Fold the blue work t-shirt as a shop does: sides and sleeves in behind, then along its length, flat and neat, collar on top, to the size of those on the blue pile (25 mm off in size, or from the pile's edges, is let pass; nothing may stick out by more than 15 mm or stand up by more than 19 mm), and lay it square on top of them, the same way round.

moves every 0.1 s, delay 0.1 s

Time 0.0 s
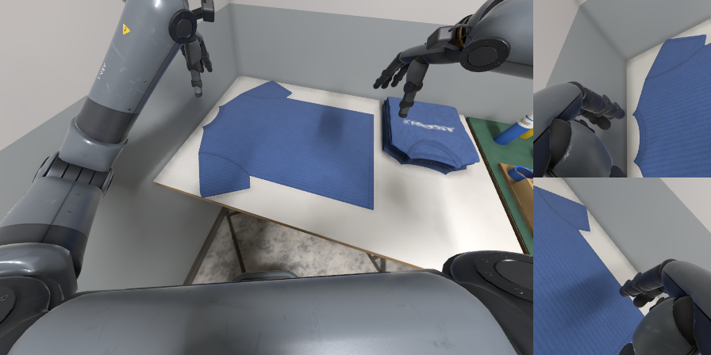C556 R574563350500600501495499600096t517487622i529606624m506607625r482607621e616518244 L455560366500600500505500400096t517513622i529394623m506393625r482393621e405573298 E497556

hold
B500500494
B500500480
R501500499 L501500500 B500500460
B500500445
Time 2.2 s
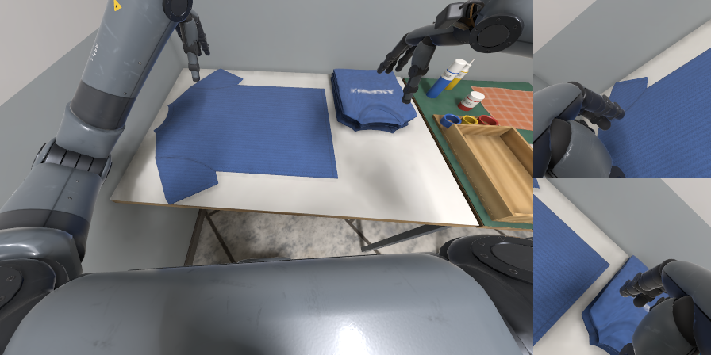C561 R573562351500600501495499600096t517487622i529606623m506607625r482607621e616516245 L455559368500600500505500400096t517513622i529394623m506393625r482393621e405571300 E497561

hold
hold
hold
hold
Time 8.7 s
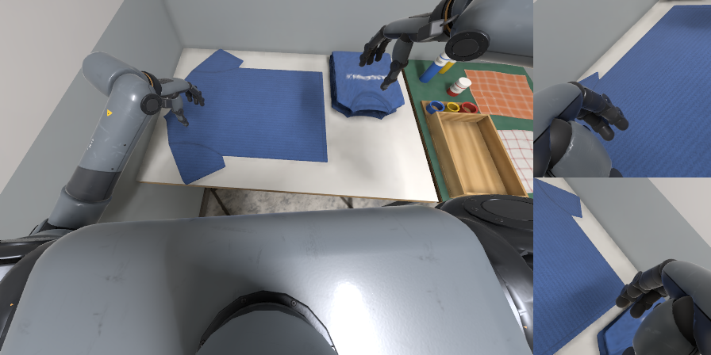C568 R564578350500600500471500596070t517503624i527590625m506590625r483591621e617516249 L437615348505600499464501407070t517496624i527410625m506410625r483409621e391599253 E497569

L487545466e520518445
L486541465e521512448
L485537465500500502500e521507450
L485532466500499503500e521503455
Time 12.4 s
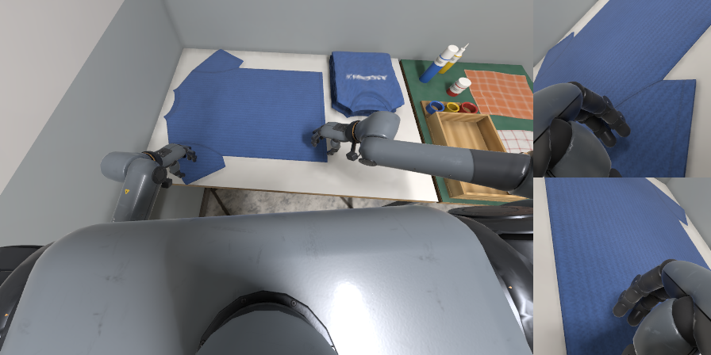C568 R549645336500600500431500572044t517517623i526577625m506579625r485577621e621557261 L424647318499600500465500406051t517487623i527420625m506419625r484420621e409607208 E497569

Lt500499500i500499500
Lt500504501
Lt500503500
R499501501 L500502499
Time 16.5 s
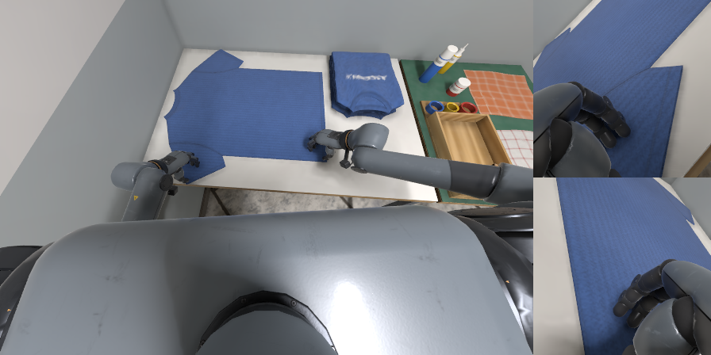C568 R548654336499600502430498571044t517517623i526577624m506577625r485577621e620565261 L424654316500600502465502406049t516486623i527420624m506421624r484420621e412606206 E497569

Rt500500501
L500504500
Rt500501501i500500501m500499501r500498500 Lt501498500i500502500m500502500r500502500
R500504501t500504499i500498500m500499500r500494500 L500504501t501495500m500501500r501506500
R499504502t501512498i499493499m500496499 L501504502t501488499i500506500m500503500
Rt502520496i499489498m500494499r500495500 L501504503t502478496i499511499m500506499
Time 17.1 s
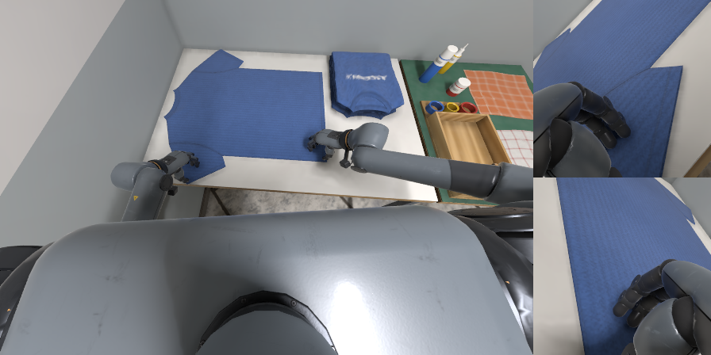C568 R548653336499600502430498571043t517517624i526577625m506577625r485575621e620565261 L424654316500600502465502406048t517486624i526422625m506421624r485422621e412606206 E497569

R499504502t502523494i499487497m500493498 L501504503t503470492i499516497m500509498r500503500
R498503502t502520495i499488498m500493499r500497500 L501503503t502475493i499515497m500510498r500505500
Rt501510497m500494499r500496500 L501502502t501489497i499510498m500508499r501507500
R499502500t500501501i500496500r500495500 L500501502t499502502i500504500r501507500
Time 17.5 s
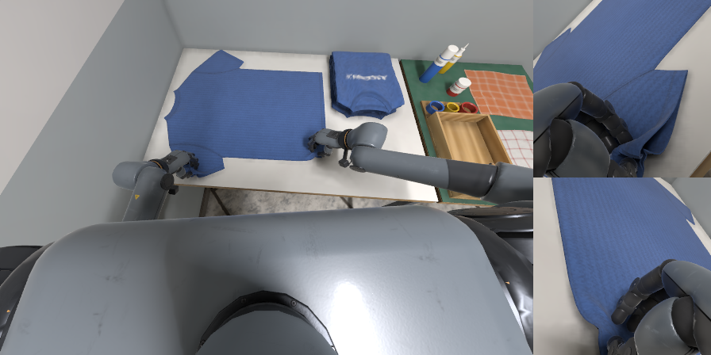C568 R547654337499600502430498571010t518540619i525565622m506569623r485570621e620565261 L425655317500600502465502406009t519458618i525436622m506430623r485428621e412607206 E497569

R499502500t499495503m500498501r500495500 L500501502t499507504i500500501m500502501r501506500
R499501501t499493503i500500501r500495500 L500501502t499508503i500498501m500500501r500503500
R499502501t499494502i500501501r500496500 L501501502t499510503i500496501r500499500
R499502501t499495502m500500501r500497500 L501501503t499512503i500494502m500498502r500497500
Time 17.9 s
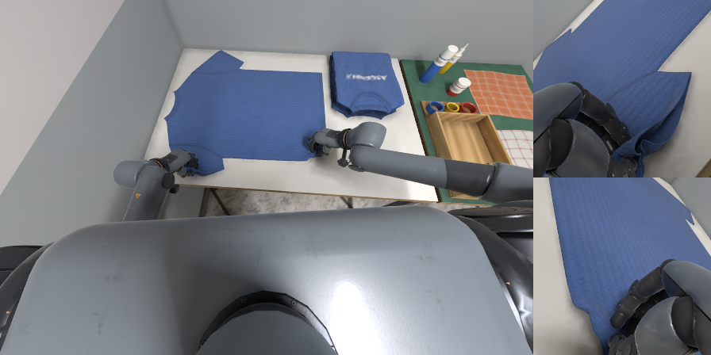C568 R546654337499600502430498571007t518540620i525562623m506565623r486564621e619566262 L425655318501600502465502406008t518461620i525439623m506435623r486436621e412607207 E497569

R499502501m500500501r500498500 Lt499509503i500496502r500499500
R498502502t500501500i500499500m500499500 L500502502t499504502i500497501m500498501r500503500
Rm500499500r500498500 L500503502t500497500i500502500m500501500r500505500
Rt500501500 Lt500493499i500504499m500502499
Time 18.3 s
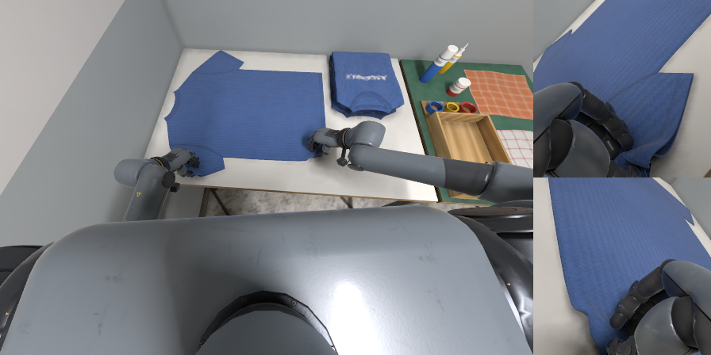C568 R546654338499600502430498571010t517536622i525562623m506564623r486561621e619566262 L426654319500600502465502406019t517469623i525434625m506433624r486434621e412608208 E497569

R499502501t500499501i500501501m500500501 Lt500495499i500503500
Rt500498501 L500503501t500498500i500501500m500501500r500501500
Rt500497501i500502501r500499500 Lt500501500r500501500
Lt500502501i500499500
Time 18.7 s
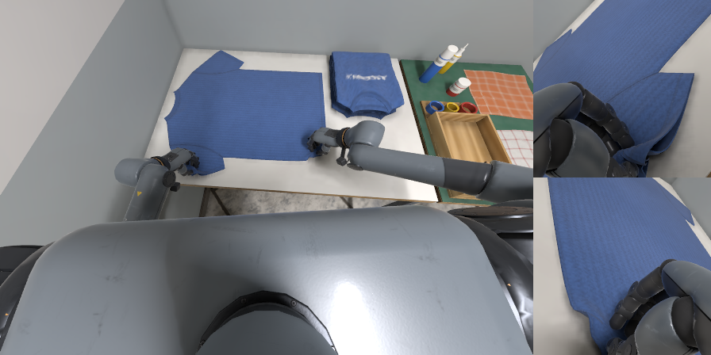C568 R545654338499600502430498571009t517536622i525561624m506563624r486559621e619567262 L426655320500600502465502406012t517464622i525437624m506435624r486439621e412608208 E497569

Rr500499500 Lr500501500
R499502501t500502500i500499500m500499500 L500502502t501497500i500502500m500501500r500501500
R498502502t501509497i500495499m500497499 L501502503t501490497i500506498m500503499
R497502503t502520492i499489496m500494498 L501502504t503479492i499512496m500507498r500501500
R497502503t503527487i499485494m500492497r500499500 L501502504t503473487i499516494m500509497r500502500
Rt503520490i499488495r500498500 L501501503t503479489i499513495
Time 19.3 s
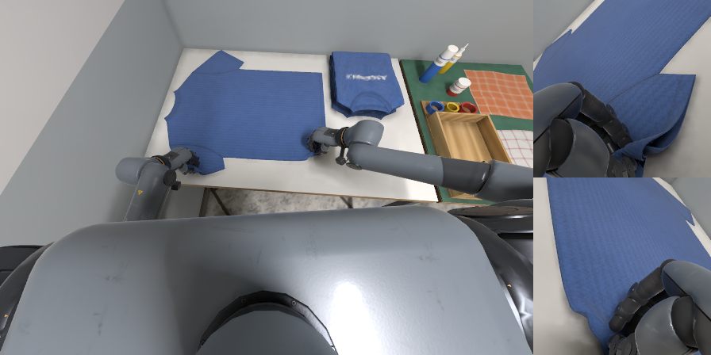C568 R545654339499600502430498571000t518544620i524557622m506560623r486559621e619567263 L426655320501600502465502406001t518457620i525441623m506438623r486440621e412608209 E497569

Rt503513494 Lt503480490r500502500
R500501500t503511495i499490497m500496499r500498500 Lt503482492i499512496
Rt503512494i499489496r500498500 Lt504481491i499513495r500501500
Rt504517491i499486495m500495499r500498500 Lt504478488i499516494m500507498r500501500
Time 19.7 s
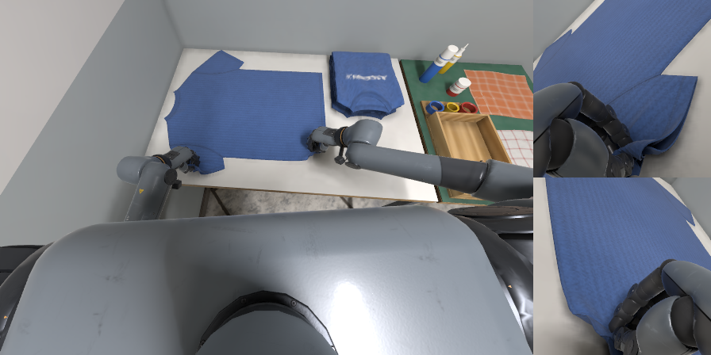C568 R544654339499600502430498571000t517549618i524556623m506555622r487555621e618568263 L426655321501600502465502406000t517455620i525441623m506441623r486442621e412609210 E497569

Rt504519490i499485494m500494498r500498500 L500501501t504477488i499517494r500502500
hold
Rt505520490i499484494m500494498r500498500 Lt505476487i499517493m500508497
Ri499484493 Lt505475487i499518493r500501500
Rt505520489m500493498
Rt505521488i499483492m500493497r500498500
Lm500508497r500501500
Rm500493497
Lt505474486
Li498519492r500501500
Lm500509496
Rt505521488
hold
R500500501 L500498502
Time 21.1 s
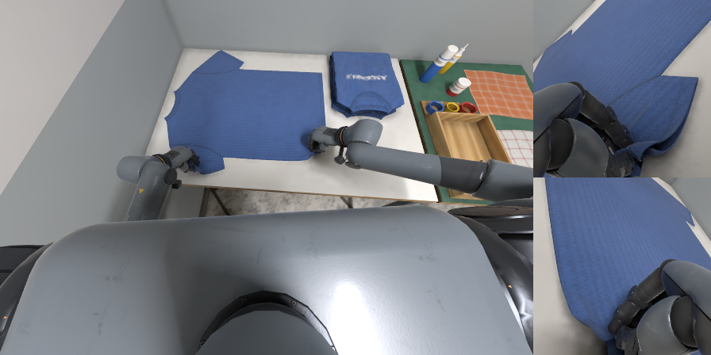C568 R544654339499600502430498571000t516550619i524555623m506554623r487552621e618568263 L426655321501600502465502406000t516456621i525442624m506442623r487446621e412609210 E497569

R500496502 L501490504
R500493503 L501483506
R500490504i499482492 L500480506
R500489503 L500480505
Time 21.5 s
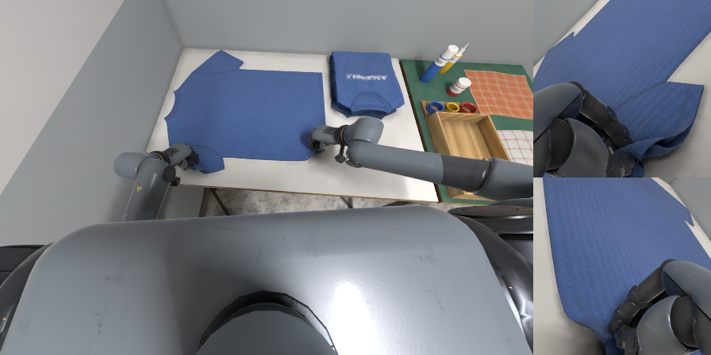C568 R544652340499600502430498571000t516551619i524555624m506554623r487552621e619566263 L427651322500600502465502406000t516455621i525442624m506442623r487446621e411609211 E497569

R500489503m500493497r500499500 L500481505
R500492503 L501484505
R500496502
Rm500492496r500501500
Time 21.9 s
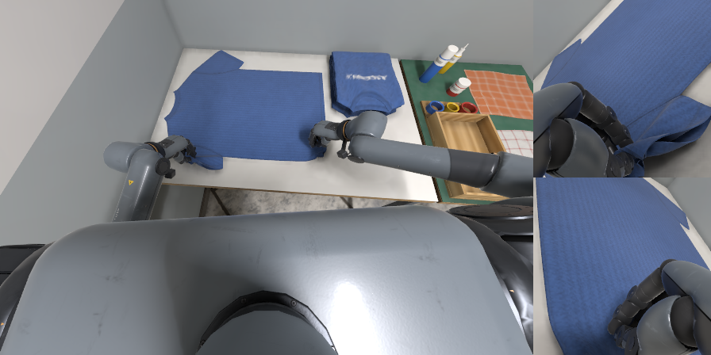C568 R544648341499600502430498571000t516551619i524555624m506553623r487551621e619564264 L427643325501600502465502406000t516455621i525442624m506442623r487446621e409609215 E497569

Rr500501500 L500500500
Rt505519490i499483492m500493496
Rt503511494i499488495m500496498
Rt502504497i499492497m500498499
Rt501497500i500497499m500501500
Rt500490503i500501501m500503502
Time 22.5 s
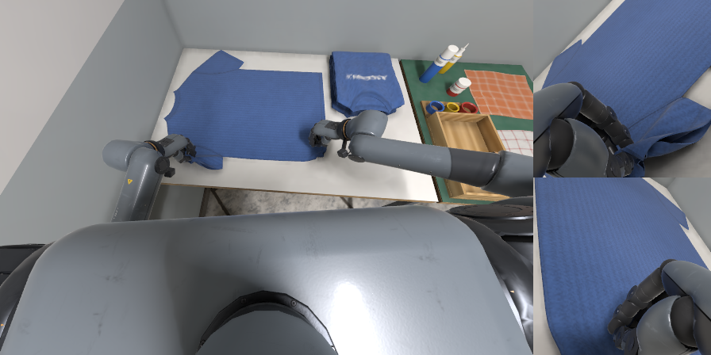C568 R544648341499600502430498571000t516549619i524555624m506553623r487552621e619563264 L427642325500600502465502406000t516455621i525442624m506442623r487446621e409609215 E497569

Rt499491502
Rt499490503i500500502m500500502
Rt500495502i500497501m500497501
Rt500497502i500496500m500496500
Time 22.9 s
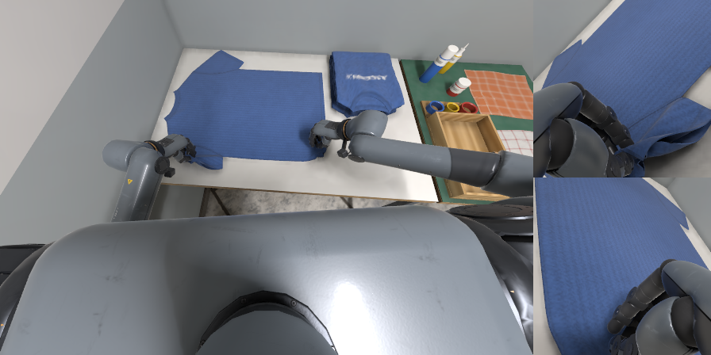C568 R544648341499600502430498571001t516539621i524557626m506555626r487552621e619563264 L427642325500600502465502406000t516455621i525442624m506442623r487446621e409609215 E497569

hold
Rt500501501i500497499
Rt501503500m500499499
hold
Ri500499499
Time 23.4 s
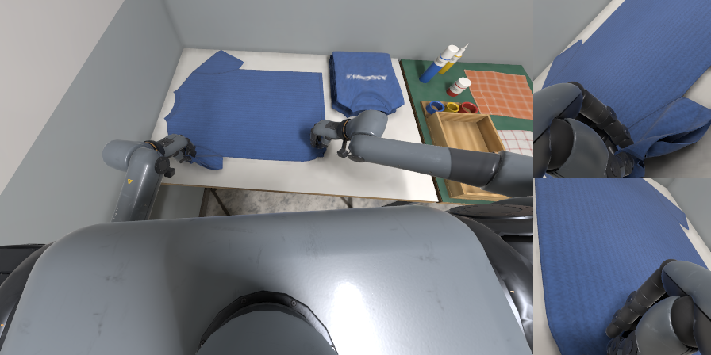C568 R544648341499600502430498571000t516538623i524552625m506552625r487552621e619563264 L427642325500600502465502406000t516455621i525442624m506442623r487446621e409609215 E497569

Rt502514495i499491496m500495498
Rt504526488i499484492m500492496
Rt505531483i498481490m500490494
Rt504522489i499486493m500494496
Rt503513494i499491496m500496498
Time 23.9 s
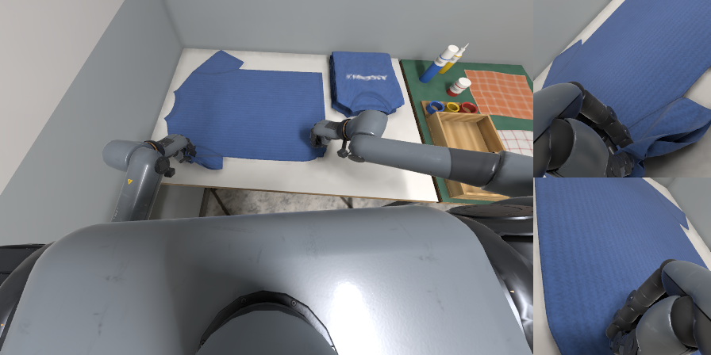C568 R544648341499600502430498571000t515544621i524550624m506550624r487552621e619563264 L427642325500600502465502406000t516455621i525442624m506442623r487446621e409609215 E497569

Rt502504497i500495498m500498499
Rt501496500i500499500m500501500
Ri500500501
Rt500498500
Rm500500501
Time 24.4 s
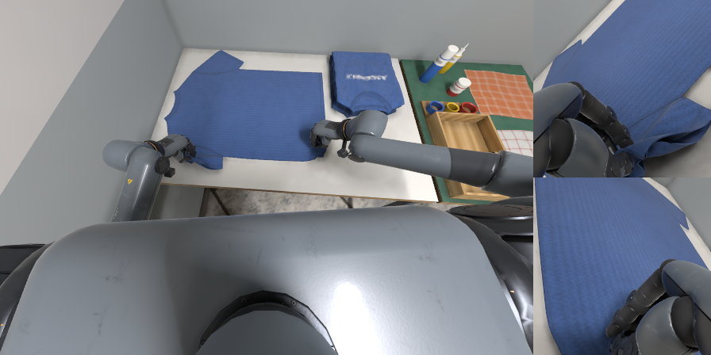C568 R544648341499600502430498571000t516540621i524551625m506551624r487552621e619563264 L427642325500600502465502406000t516455621i525442624m506442623r487446621e409609215 E497569

Rt500501500i500498499
Rt502515494i499491495m500495498
Rt504527487i499484491m500492495
Ri499485492m500492495
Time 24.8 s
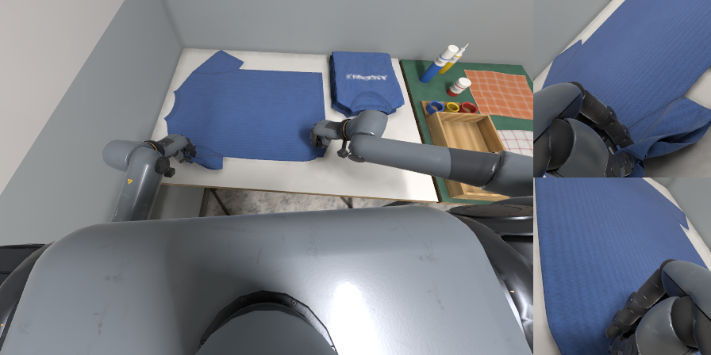C568 R544648341499600502430498571000t516540621i524550624m506550625r487552621e619563264 L427642325500600502465502406000t516455621i525442624m506442623r487446621e409609215 E497569

Rt503516493i499490496m500495497
Rt502507497i500495498m500497499
Rt501499500i500499500m500499500
Rt500494502i500501501m500501501
Rt500495501i500501501
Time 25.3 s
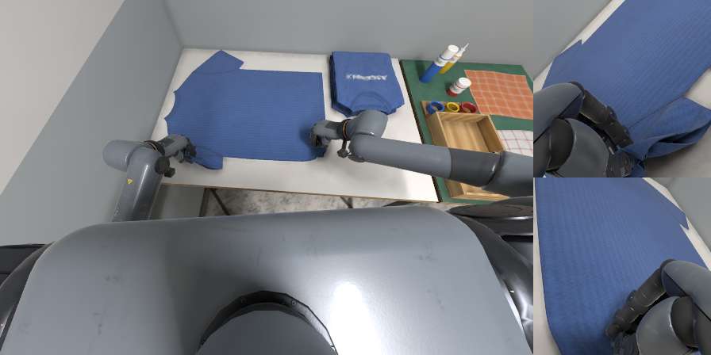C568 R544648341499600502430498571000t515542620i524551625m506551625r487552621e619563264 L427643325500600502465502406000t516455621i525442624m506442623r487446621e409609215 E497569

hold
Rt500503499i500497499m500499499
Rt502517493i499489495m500495497
Rt505529486i499482490m500491494
Ri499484491m500491495
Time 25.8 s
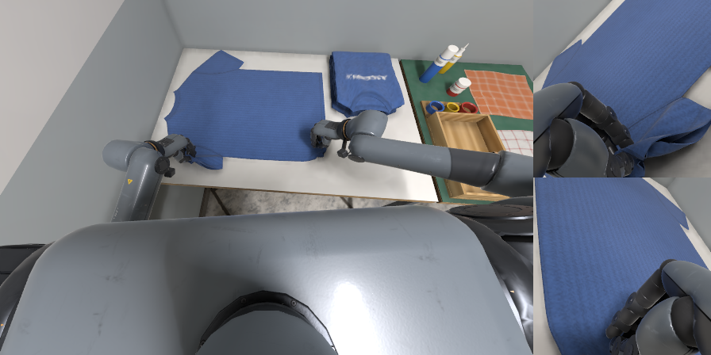C568 R544648341499600502430498571000t515541621i524550625m506551624r487552621e619563264 L427642325500600502465502406000t516455621i525442624m506442623r487446621e409609215 E497569

Rt504517492i499490495m500494497
Rt502508496i500494497m500496498
Rt501500500i500499500m500498500
Rt500493501i500502501m500500501
Ri500502501
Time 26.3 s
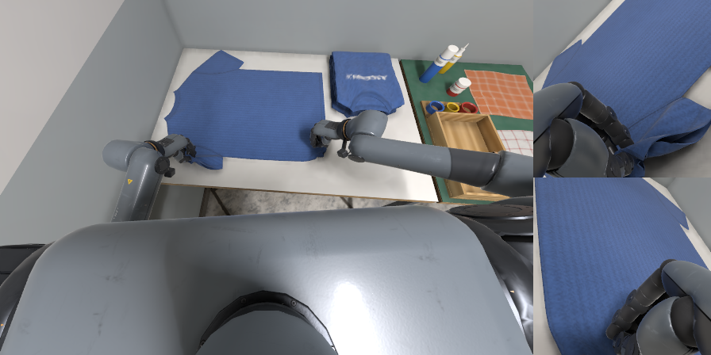C568 R544648341499600502430498571000t514544620i524550624m506551625r487552621e619563264 L427643325500600502465502406000t516455621i525442624m506442623r487446621e409609215 E497569

Rt500495501i500502501m500501500
R500500499t500496502i500504501m500503500r500502500
R501500499500499500500t500494502i501508501m500508500r499507500
R501500499500498500500t501494502i501510501m500508500r499508500
